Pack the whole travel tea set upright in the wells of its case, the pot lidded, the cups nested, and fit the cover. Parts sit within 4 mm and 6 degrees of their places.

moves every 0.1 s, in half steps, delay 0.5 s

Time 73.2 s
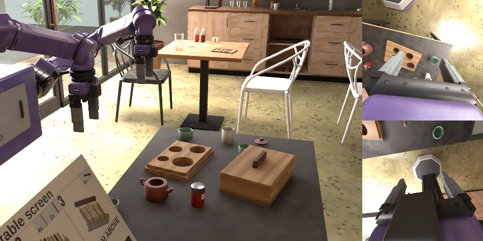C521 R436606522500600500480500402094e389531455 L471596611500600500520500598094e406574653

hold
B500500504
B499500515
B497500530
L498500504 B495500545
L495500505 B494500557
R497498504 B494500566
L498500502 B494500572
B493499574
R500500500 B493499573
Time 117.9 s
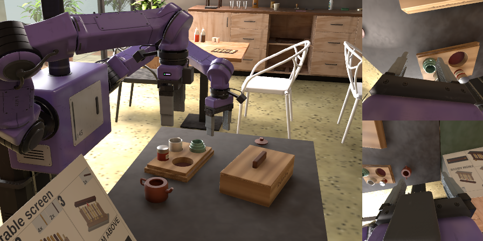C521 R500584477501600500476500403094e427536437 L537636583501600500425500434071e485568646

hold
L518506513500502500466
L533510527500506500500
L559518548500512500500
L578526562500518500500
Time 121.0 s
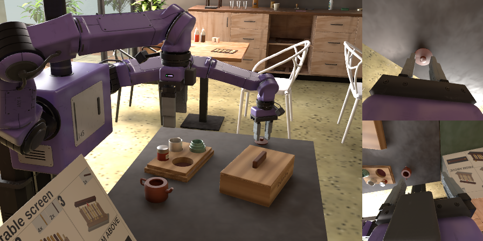C521 R501584477500600500475500403094e427537437 L584659619500600500405500468037e503585626

hold
hold
hold
hold
L492478494
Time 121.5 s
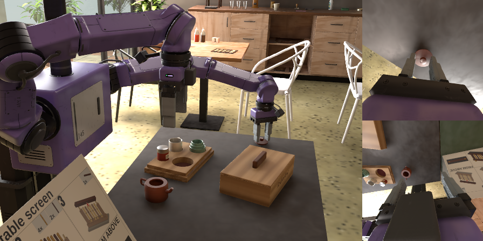C521 R501584477500600500475500403094e427537437 L584660619500600500405500468033e503586626

L481460481
L455452455
L430462430500500502500
L413474411
L405480405
L403484403
L405484403
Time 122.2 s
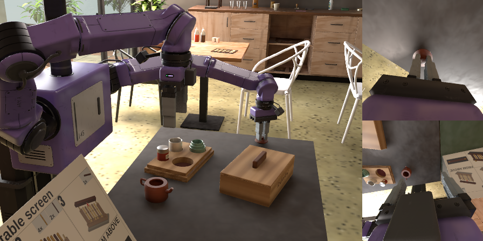C521 R501584477500600500475500403094e427537437 L583657618501600500405501468015e502583628

L405486403
L405486403
L403486401
L403484401
L403484401
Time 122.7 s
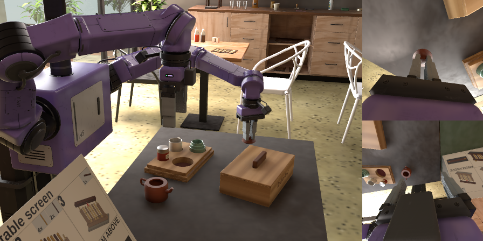C521 R501584476500600500475500403094e427537437 L566651600501600500405501468015e494574638

L405484403
L405486403
L405486403
L405486403
L405486403
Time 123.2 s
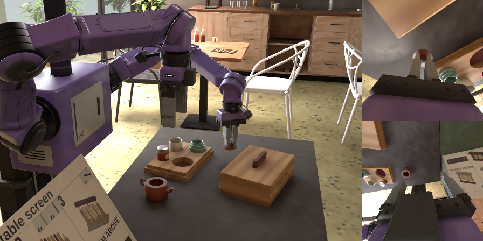C521 R501584477500600500475500403094e427536437 L546647579501600500405501468015e492570639

L405486401
L405484401
L405484401
L405486403
L405486403
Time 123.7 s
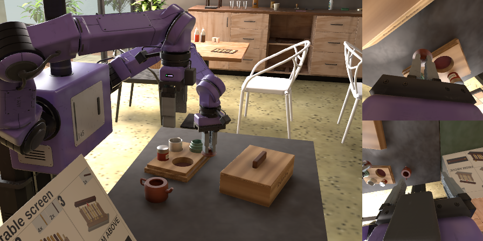C521 R501584477500600500475500403094e427536437 L526644558500600501405501468015e494565632

L405490403
L411498407
L420512418
L444526442
L467532465
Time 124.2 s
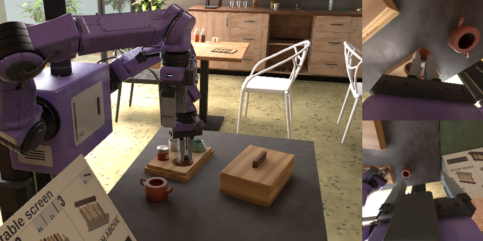C521 R501584476500600500475500403094e427536437 L506641537500600501405501468015e499561616

L486526486
hold
hold
hold
hold
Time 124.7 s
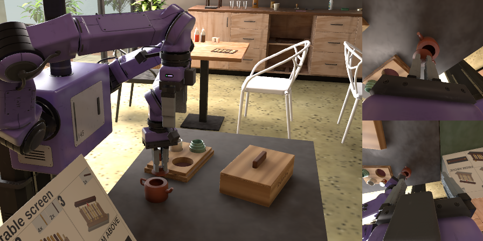C521 R501584476500600500475500403094e427536437 L488642519500600501405501468015e501560597

L500502500
L500506500
L498510500
L498512500
L500514500
L500514500
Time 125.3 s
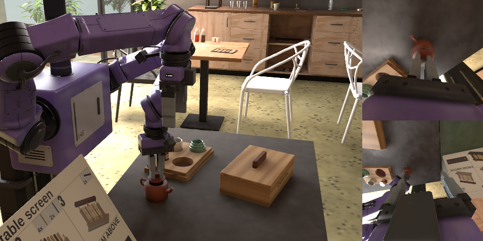C521 R501584476500600500475500403094e427537437 L486645517500600500405500468015e502562594

L500510498
hold
L500502500
hold
hold
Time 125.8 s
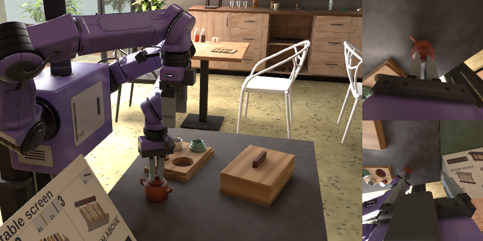C521 R501584476500600500475500403094e427537437 L486647517500600500405500468015e502563594

L500502500500500500540
L500502500500500500540
L500502500500500500540
L500500500500500500539
hold
hold
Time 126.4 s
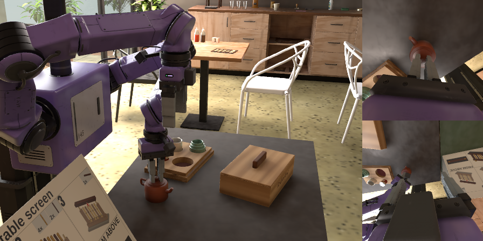C521 R501584476500600500475500403094e427536437 L486648517500600500405500468015e503563593

L500506500
L500520502
L500532502
L500536502
L500528500
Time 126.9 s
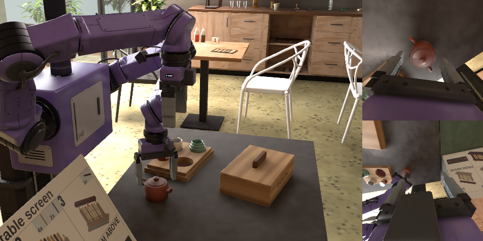C521 R501584476500600500475500403094e427537437 L486648517500600500405500468094e503563593

L500518500
hold
hold
hold
L500500500500500500469
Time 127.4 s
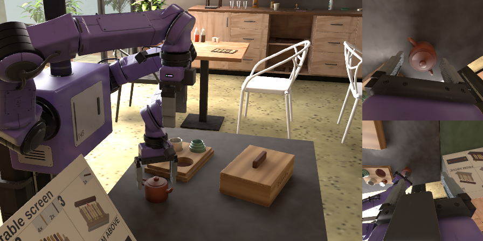C521 R501584476500600500475500403094e427537437 L486653517500600500405500468094e503566592

hold
hold
hold
hold
hold
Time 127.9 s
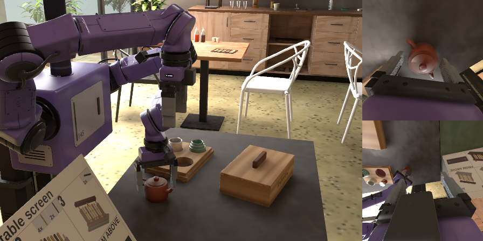C521 R501584476500600500475500403094e427537437 L486655517500600500405500468094e504567592

L502474506500490500500
L508450516500478500500
L519438541500454500500
L530446565500434500500
L536462581500420500500
L536474583502416500500
L534482579502414500500
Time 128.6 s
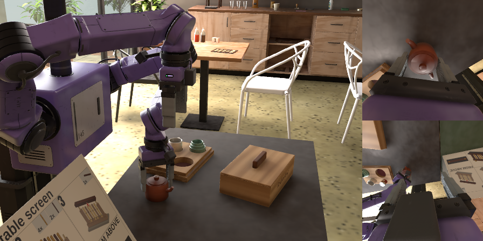C521 R501584476500600500475500403094e427537437 L486653517500600500406500465072e504566592

L532486573502414500500
L532488573502412500500
L534488573502412500500
L534490577502412500500
L536492579500414500500
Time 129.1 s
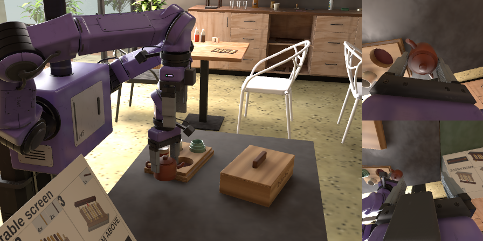C521 R501584477500600500475500403094e427537437 L493644532500600499435500424072e501562609

L538500583500416500500
L538508583502422500500
L528522565502440500500
L519532543502460500500
L509528520502480500500
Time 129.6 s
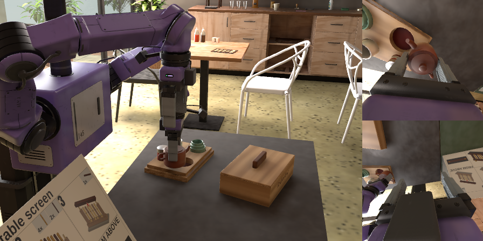C521 R501584477500600500475500403094e427537437 L500641548500600500496500400072e496563627

hold
hold
hold
hold
L498512498
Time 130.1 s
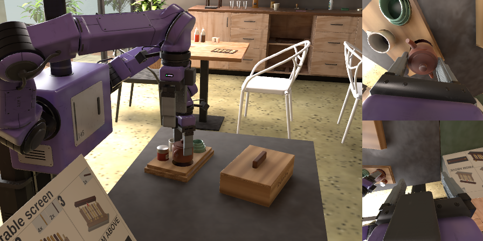C521 R501584477500600500475500403094e427537437 L506645562500600500541500409072e489568641

L496526498
L496538498
L496538500
L498526500
hold
hold
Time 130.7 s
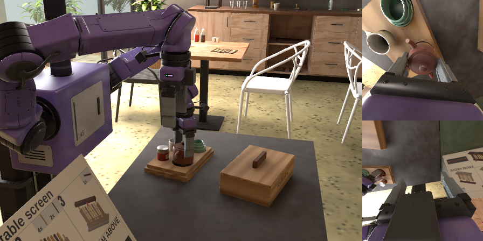C521 R501584477500600500475500403094e427537437 L506647562500600500543500410072e490569641

hold
L500500500500498500513
hold
hold
hold
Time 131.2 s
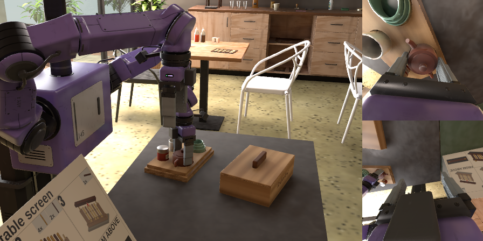C521 R501584477500600500475500403094e427536437 L506653562500600500543500410072e491571640

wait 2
L500472500
L502442500
L514406494500496500500
L530394489500488500462
L563404476500480500500
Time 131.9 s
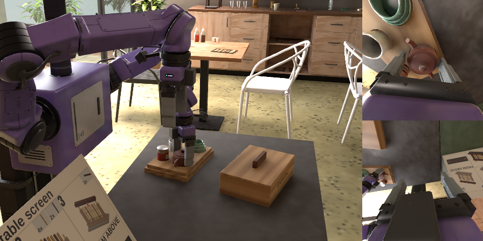C521 R501584477500600500475500403094e427537437 L506653562500600500544500410085e491571640

L593432463500472500500
L617462455500468500500
L627484452500464500500
L631498452500460500500
L632506450500460500500
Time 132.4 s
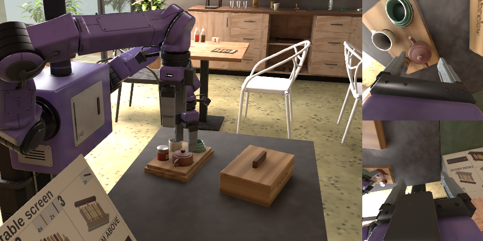C521 R500584477500600500475500403094e427537437 L509638561500600500547500412067e489567641

L632510450500460498500
L632512450500464498500
L623510454500468498500
L613510459500474496500
L589508469500482496500
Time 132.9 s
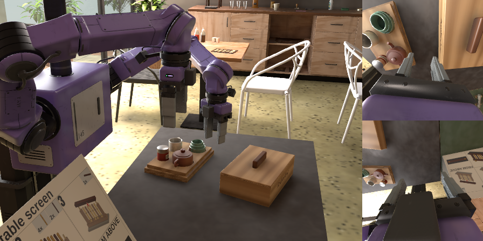C521 R501584476500600500475500403094e427536437 L534631552499600500568501427047e495562627

L563506478500488496500
L536504487
hold
hold
hold
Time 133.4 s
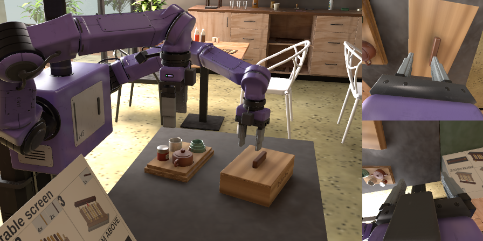C521 R501584476500600500475500403094e427536437 L561633542499600500584501446047e504567604

hold
L498522500
L498542502498500500500
L498556502
L498550502
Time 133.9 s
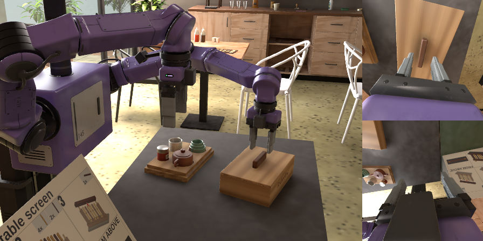C521 R501584476500600500475500403094e427536437 L567633540500600500586500449047e505571596

L498534500
L498518500
L500506498
hold
hold
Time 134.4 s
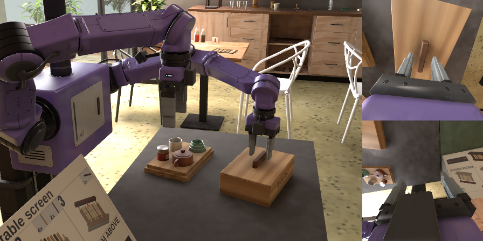C521 R501584476500600500475500403094e427537437 L567640540500600500586500449047e506573597

L500500500500500500460
L500500500500500500460
L500500500500500500471
L500500500
hold
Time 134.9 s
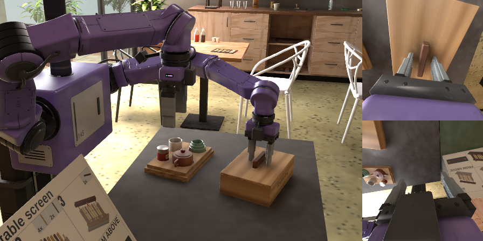C521 R501584476500600500475500403094e427537437 L567643540500600500586500449047e507575597

hold
L494476504
L484454510500498500500
L459432527
L433426544500496500500
L410428555
L400432561500496502500
L398440561500496502500
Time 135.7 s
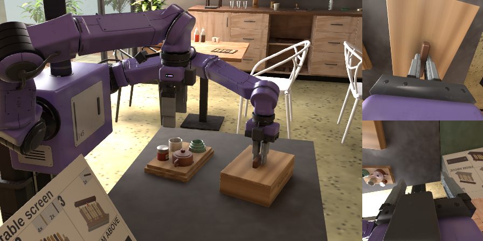C521 R501584476500600500475500403094e427537437 L567643540500600500586500449016e507575597

L396442561502496502500
L394446561502496502500
L392446561502496502500
L390452561500494502500
L388458561
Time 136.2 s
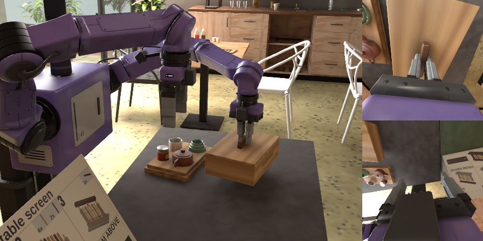C521 R501584477500600500475500403094e427537437 L553629548501600499587499451016e501564614

L386468561500496502500
L388484559502496502500
L398518553502496502500
L417552544
L447582526500498502500
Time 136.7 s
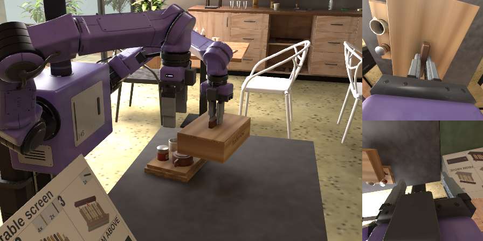C521 R501584476500600500475500403094e427537437 L530617561501600500589499454016e489559635

L474594513
L492584504
L498564500
L498536500
hold
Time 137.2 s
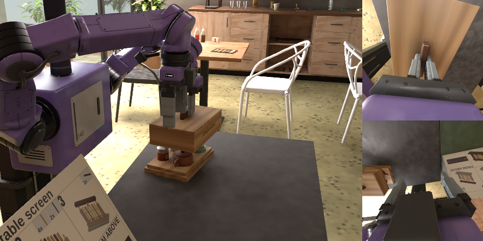C521 R500584477500600500475500403094e427537437 L508617573501600500590499456016e477564651

hold
hold
hold
L500500498
L498504500
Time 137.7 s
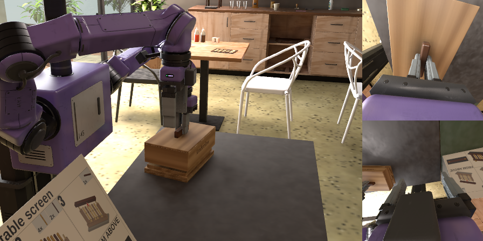C521 R501584476500600500475500403094e427537437 L505634575500600500590500457016e477571654

L498510500
L498512500
L498512500
L500512500
L500512500
L500512500
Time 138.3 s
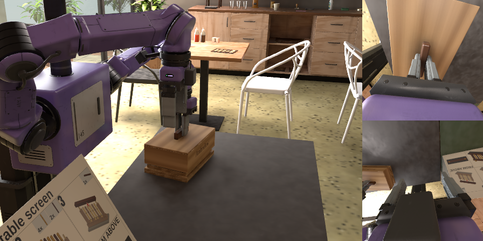C521 R501584477500600500475500403094e427537437 L504635575500600500590500457016e477571654

L498510500
hold
hold
L500504500500500500516
hold
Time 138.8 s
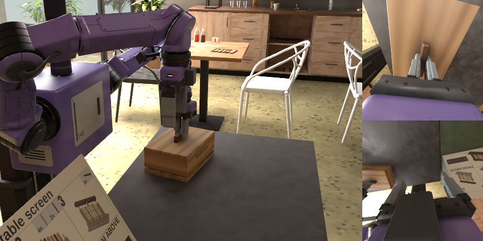C521 R501584477500600500475500403094e427537437 L504638575500600500590500457016e478572654

L500502500
hold
hold
L500478500
L502454500
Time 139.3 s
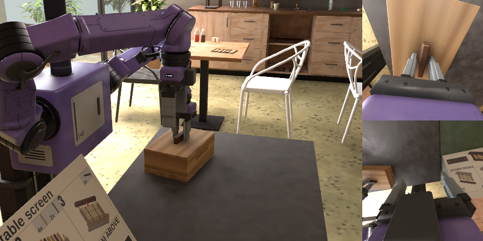C521 R501584477500600500475500403094e427536437 L504639575500600500590500457032e478572654

L522430505
L544420509500500500540
L566422518502500500540
L575430528502500500540
L567440540500500500522
L551448548
L529458545500500500500
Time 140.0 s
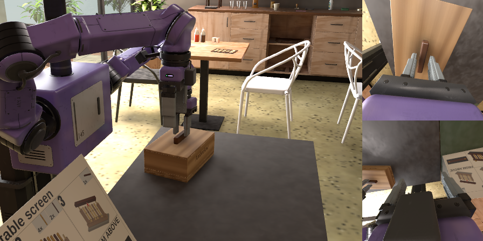C521 R501584477500600500475500403094e427537437 L505633575500600500590500457032e477571654

L513470534
L503484520
hold
hold
hold
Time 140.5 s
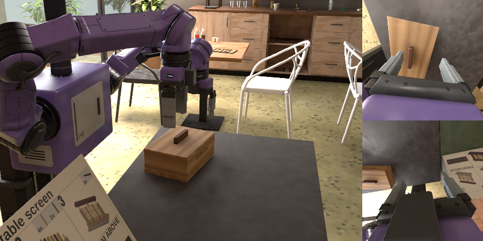C521 R501584476500600500475500403094e427537437 L519618581500600499590500457094e475567654

hold
hold
hold
hold
hold
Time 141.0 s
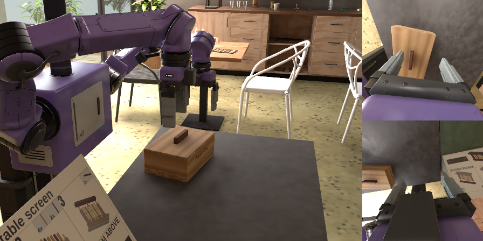C521 R501584476500600500475500403094e427537437 L520614586500600500590500457094e473567655

hold
hold
hold
hold
hold
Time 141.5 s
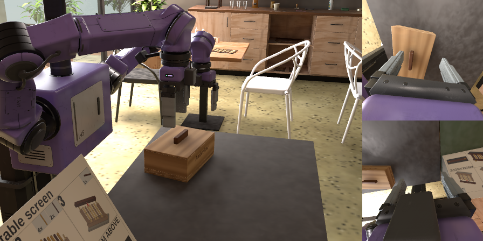C521 R501584476500600500475500403094e427537437 L520614586500600500590500457094e473567655

hold
hold
hold
hold
hold
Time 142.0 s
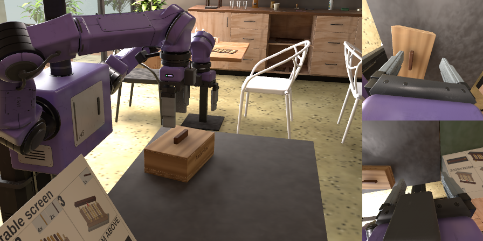C521 R501584476500600500475500403094e427537437 L520614586500600500590500457094e473567655

done
